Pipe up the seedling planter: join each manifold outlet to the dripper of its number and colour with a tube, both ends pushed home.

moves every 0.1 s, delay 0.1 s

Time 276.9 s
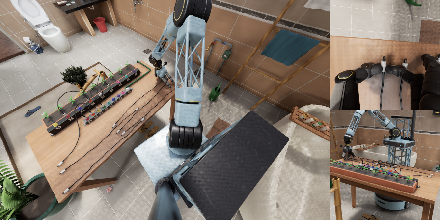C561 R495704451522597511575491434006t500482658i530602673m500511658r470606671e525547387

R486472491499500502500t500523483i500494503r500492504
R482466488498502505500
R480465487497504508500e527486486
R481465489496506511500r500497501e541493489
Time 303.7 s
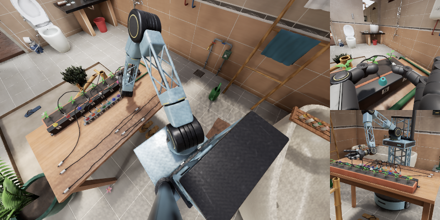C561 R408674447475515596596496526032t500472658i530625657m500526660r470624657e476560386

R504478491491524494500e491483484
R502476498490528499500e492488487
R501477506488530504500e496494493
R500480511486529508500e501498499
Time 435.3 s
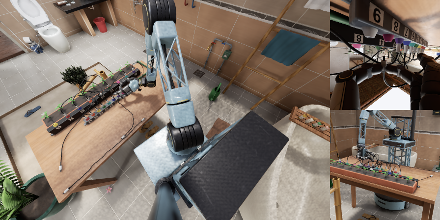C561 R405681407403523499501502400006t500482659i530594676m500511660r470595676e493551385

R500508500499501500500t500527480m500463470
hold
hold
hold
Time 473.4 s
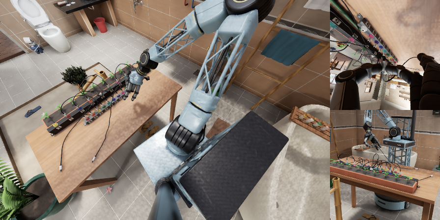C561 R430654386431572495523516404006t500481659i530594676m500510659r470595676e564533363

R486500525496508515500
R487503524496507514500
R487506524496506513500
R486507522497506512500
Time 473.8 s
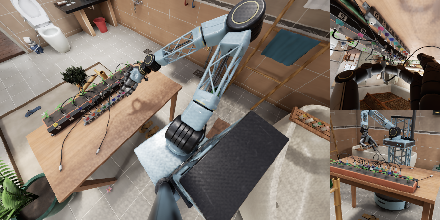C561 R424654397418557499510513401006t500481659i530594676m500510659r470595676e577555376

R487508522497507512500
R489512520497507511500
R490518518497506511500
R490520517497505511500
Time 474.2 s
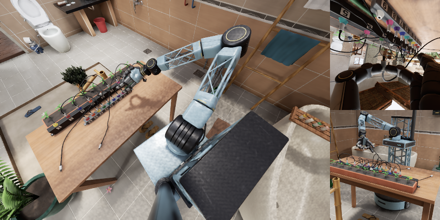C561 R418657407410543504499508400006t500481659i530594676m500510659r470595676e585580387

R491520516497505511500e509569512
R492525514497505509500e505564509
R492535513497505509500e504571507
R493545512497505508500
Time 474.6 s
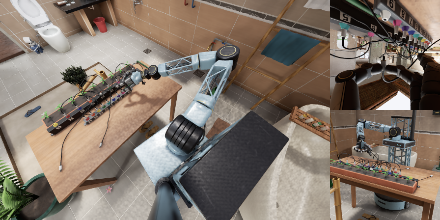C561 R415665413405530509492504400006t500481659i530594676m500510659r470595676e588607392

R496540507499503505500
R498532502
R500521502
R500509500
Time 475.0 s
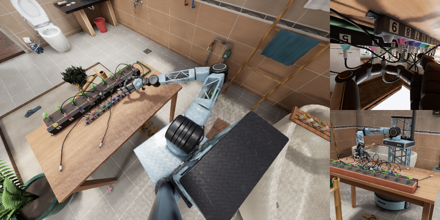C561 R412682417403523512487500401006t500481659i530594676m500510659r470595676e589633392

hold
hold
R499503497e498495502
R498506493e496496503
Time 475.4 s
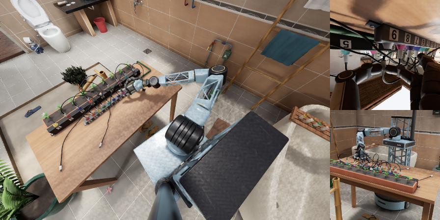C561 R412684417403523512487501401006t500481659i530594676m500510659r470595676e589635392

R498508494e498499502
R499508497
R500506500m500466470
R500505500
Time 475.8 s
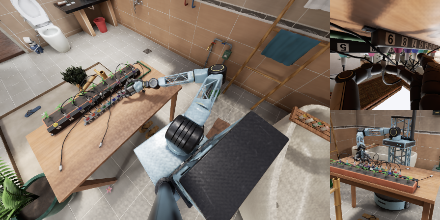C561 R412687415404523513487501401006t500481659i530594676m500510659r470595676e587635393

R500503500
R500503500
R500503500
R500503500
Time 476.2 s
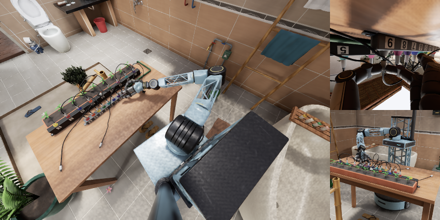C561 R412689415404523512487501401006t500481659i530594676m500510659r470595676e587637393

hold
hold
R500503500
R500505500
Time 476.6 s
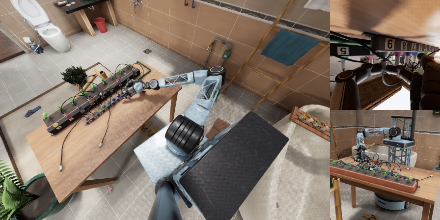C561 R412689415404523512487501401006t500481659i530594676m500510659r470595676e587637393

R500506500
R499506500
R499505501
hold
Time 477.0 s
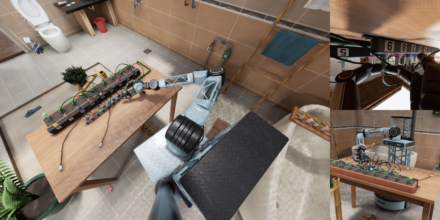C561 R412690415403523513487501401006t500481659i530594676m500510659r470595676e587638393

Rt500527482m500464472
hold
Rt500526482i500501500m500465472
R500502500t500519486i500508496m500474480r500508496
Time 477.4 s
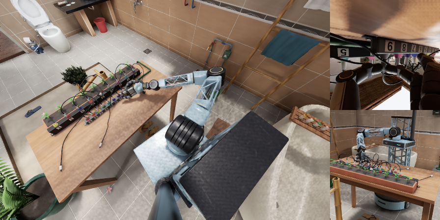C561 R412690415404523513487501401005t500482660i530594676m500511660r470595676e587638393

R500500500t500506494i500520489m500493494r500517491
Rt500496498i500523486m500508500r500528482
R500499500t500494498i500520487m500511500
R500496500t500494500i500513490m500513501r500514489
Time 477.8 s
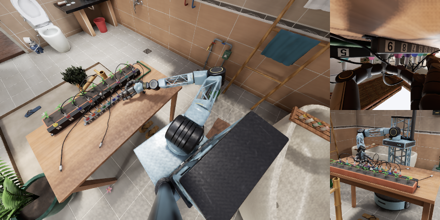C561 R412690415404523512487501401008t500481658i530614665m500513659r470616665e588638393

R499492501t500496500i500508494m500507501
R497492502m500502500
R497493502499500500500m500499500
R498496502
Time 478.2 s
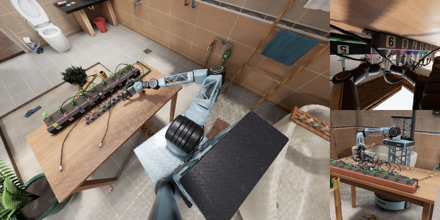C561 R411688415404523512487500401022t500477657i530624657m500522660r470624657e587636393

hold
hold
hold
R497501500t500503500m500497500
R495501500t500505500m500495500
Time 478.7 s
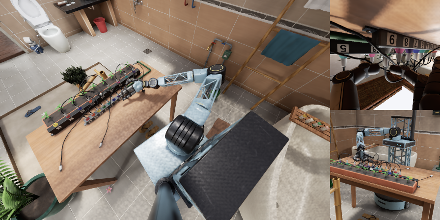C561 R411687416404523512487500401022t500476657i530625657m500521660r470624657e587635394

R496501499
Rt500504500m500495500
Rt500503500m500495500
Rt500503500m500495500
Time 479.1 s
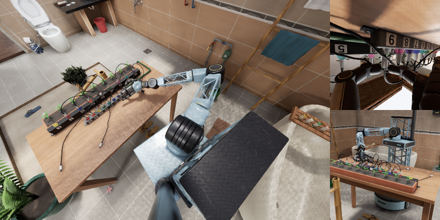C561 R409687416404523512487500401013t500480657i530625657m500516660r470624657e585635395

Rt500503500m500495500
Rt500504500m500500501
R502500500t500503498i500499501m500493497
R504501500t500510494i500495504m500482489r500496503
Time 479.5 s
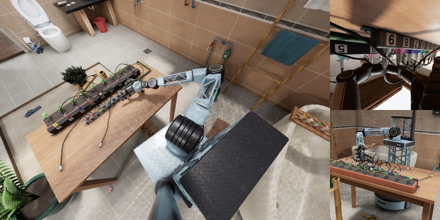C561 R410687416404523512487500401007t500483658i530625657m500513661r470624657e585635394

R504503500t500516489i500493506m500473481r500493506
R502506500t500519488i500493506m500471478r500492507
R500509499t500520487i500492506m500469476r500492506
R500512499500500500500t500521486i500492506m500467474r500492506
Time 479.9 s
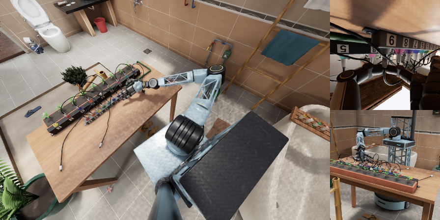C561 R411687416403523512487500401001t500485656i530619662m500510658r470619662e586636394

R500514499t500521486i500492506m500466473r500492506
R499517500i500492505m500466474r500492505
R499520500i500492505r500493504
R500521500r500497502
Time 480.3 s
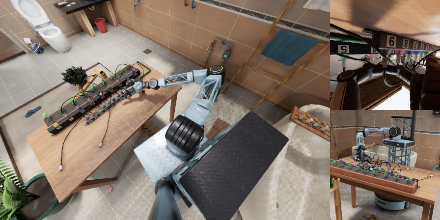C561 R411688416403523513487501401001t500486655i530610669m500510658r470610669e586636394

R499517500i500494504r500495503
R499512499
R499511499i500496502r500497501
Ri500499500r500498501
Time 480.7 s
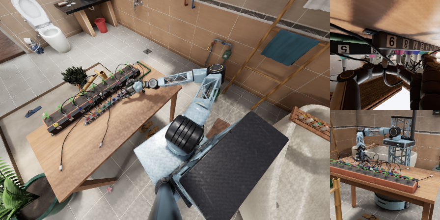C561 R411688416404524513487501401000t500486655i530602673m500510658r470603673e586634395

hold
Ri500499500r500496502
R499510500t500521486i500497501r500497501
R501507500
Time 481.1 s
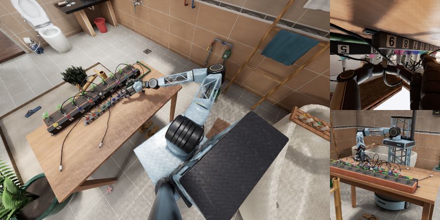C561 R411688416404524513487501401000t500486655i530601674m500510658r470601674e586634394

R502503500i500496502r500498501
R503501500t500522486i500496501m500466473r500497501
hold
R503504499
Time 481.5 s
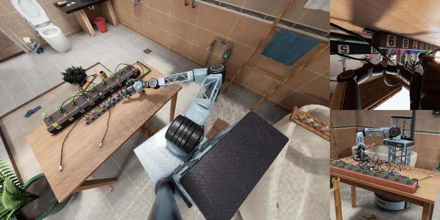C561 R412687416404524512487500401000t500486656i530596676m500509659r470597675e587634394

R503508499t500522485m500465472r500499500
R502511499
R502515500
R503518500
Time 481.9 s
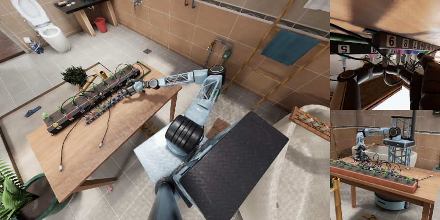C561 R411688416403523513487500401000t500486657i530594676m500510659r470595676e587636393

R503522499
R503525499
R503527500
R503520500
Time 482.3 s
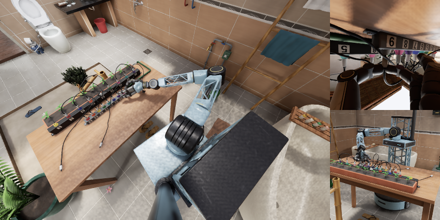C561 R411688416403523513487501401001t500486657i530594676m500510659r470595676e586637394

R499502502500500500500
hold
hold
hold
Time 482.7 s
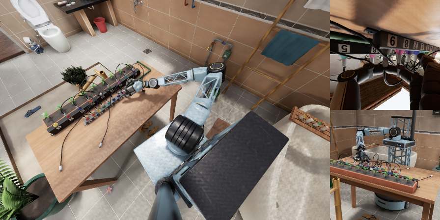C561 R411687416404524513487502401000t500487656i530594676m500510659r470595676e586632394

hold
R500504501
Ri500502500m500466473r500501500
R500503503t500513492i500510496m500477484r500510495
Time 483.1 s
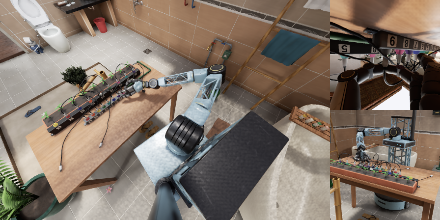C561 R411687416404523513487501401000t500487656i530594676m500510659r470595676e587635394

R499502504t500499499i500518490m500498496r500520489
Rt500491502i500525484m500510501
R499502502500500500500t500490502i500522484m500511501r500519487
Rt500489502m500511502r500514489
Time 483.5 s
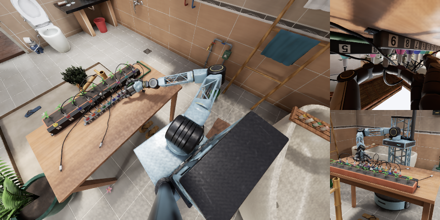C561 R411687417404523513487501401005t500484657i530610668m500513658r470611668e587635394

Rt500495500i500506495m500508501
R498500499t500499500m500502500
R498501499499500500500m500499500
Rm500497500
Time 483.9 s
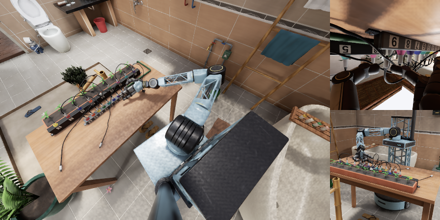C561 R411688417404523513487501401024t500476658i530625657m500524660r470624657e586636394

Rm500498500
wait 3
Rm500499500
R501500500t500504500m500496500
Rm500495500
Rt500505500m500495500
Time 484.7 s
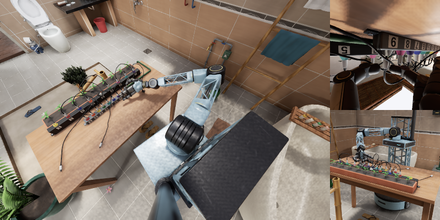C561 R411688417404523513487500401020t500477658i530625657m500520660r470625657e586636394

Rt500504500m500495500
Rt500504500m500495500
Rt500504500m500500499
Rt500502498i500499501m500494497r500499501
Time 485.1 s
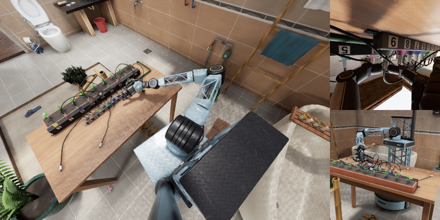C561 R411688417404523513487500401010t500482658i530625657m500515661r470625657e586636394

R500501499t500511493i500494505m500481489r500494505
R500502497t500518487i500493506m500469479r500493506
R500504497t500521486i500493506m500467475r500492506
R500508498t500522484i500492506m500466472r500492506
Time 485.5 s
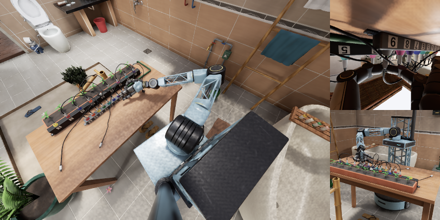C561 R411688416404523513487500401005t500484657i530620661m500512659r470620661e586636394

R500511499t500523484i500492506m500465472r500492506
R500514499i500492506r500492505
R500516499i500492505m500465473r500492505
R500516499t500522485i500492505r500492505
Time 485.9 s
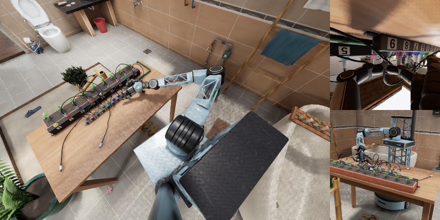C561 R411690416404523513487501401004t500485656i530612667m500512659r470611667e586637394

R501519499499500500500i500494504m500464472r500492505
R501521499i500493504r500492505
R500511500i500495502r500492504
R499501500t500523485i500498501
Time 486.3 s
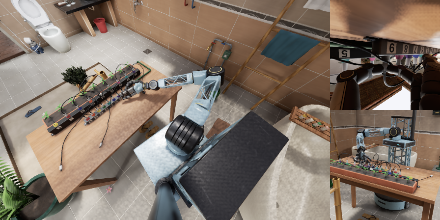C561 R411691416404524513486501401005t500485657i530604673m500513660r470602673e585637394

R499499500i500498501
Rt500523484i500496502m500463470r500497501
Ri500497501
Rt500521486i500498501m500465474
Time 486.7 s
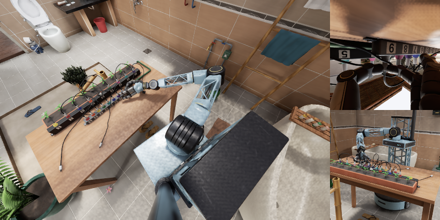C561 R411691416404523513487500401005t500485657i530599675m500513660r470596676e587637393

Rt500519488i500496501m500469478r500497501
Rt500517490m500471481
R499500500t500514491i500499500m500475483r500501500
Rt500501497i500514493m500493493r500514493
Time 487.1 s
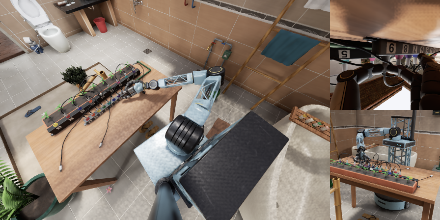C561 R411691416404523513487500401005t500485657i530594676m500513660r470593677e587638393

Rt500486502i500523487m500514499r500526485
Rt500479501i500521487m500522500r500520488
R500498500t500477502i500516489m500524501r500516489
R502495499t500486501i500512491m500520501r500511491
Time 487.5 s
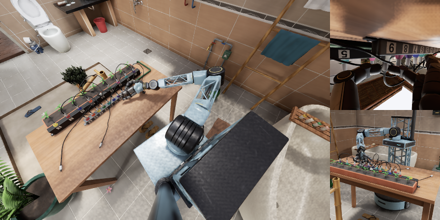C561 R411691416404523513487500401022t500476658i530613666m500521658r470613666e587638393

R510490498t500494500m500514500
R522485497t500499500
R534475494i500502498m500503501
R541464488501498499500t500501500m500495501
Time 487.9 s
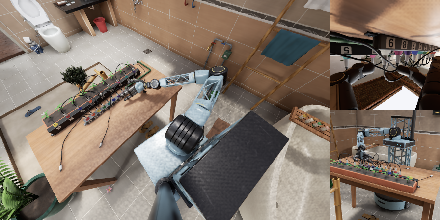C561 R416687415404523513487500401056t500462658i530623659m500542659r470624658e591636391

R534457481503495497500m500492501
R516456474505490493500m500493500
R498460468506486490500
R486470458507483488500
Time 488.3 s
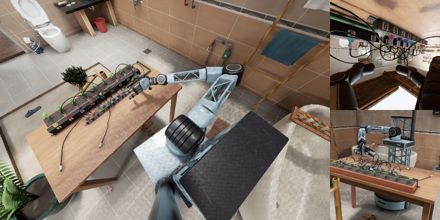C561 R428671408404527508493504400050t500463658i530623659m500536660r470624657e603620382

R479479448509481487500
R474486442510479485500
R472491440510477484500
R472494439510476484500
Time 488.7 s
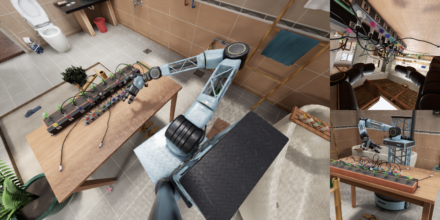C561 R421662387412545488521515403048t500464658i530623659m500535660r470624657e591592387

R473496440510476483500
R474497443510478484500e435467517
R476498448510480485500e437479516
R478499453509481487500
